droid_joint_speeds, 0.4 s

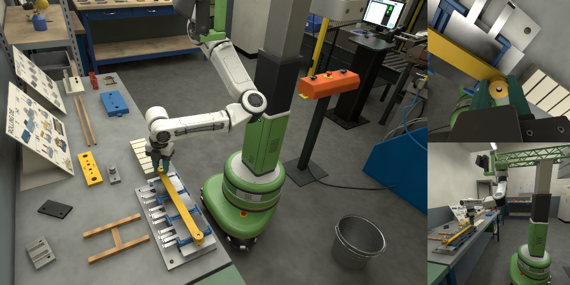R joints -101 61 101 108 -59 -89 -56, 624 236 93, 1 0 -100, 72 -69 0, 28. Torso joints 584. Base. Camera 868 1013 841, -41 -68 -61, -87 48 5

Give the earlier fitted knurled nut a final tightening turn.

[0.00, 0.02, 0.02, 0.00, -0.01, 0.02, 0.31, 1.00, 0.001, 0.000, 0.000, 0.000]
